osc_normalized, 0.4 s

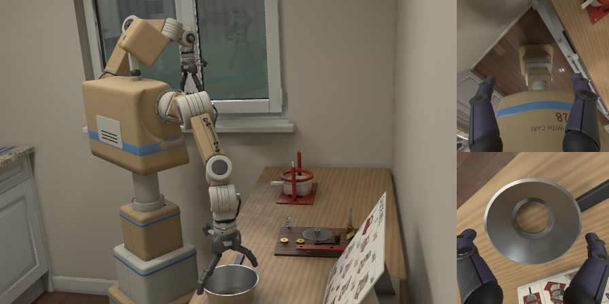R -167 -717 73, 0 0 -100, 100 3 0, 126, tips 0 -97 130, 0 94 133. L 281 38 422, 0 0 -100, 0 -100 0, 126, tips 0 75 146, 0 -74 147. Base. Camera -878 -1665 783, 59 76 -29, 77 -63 -7

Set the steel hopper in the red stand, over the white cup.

[-0.001, -0.003, -0.029, 0.000, 0.000, 0.000, -1.00, 0.000, 0.011, 0.008, 0.000, -0.002, -0.002, -0.002, 0.000, 0.001, 0.000, 0.000, 0.000, -1.00, 0.000, 0.000, 0.000, 0.000, 0.000, 0.000, 0.000, 0.000, 0.000]
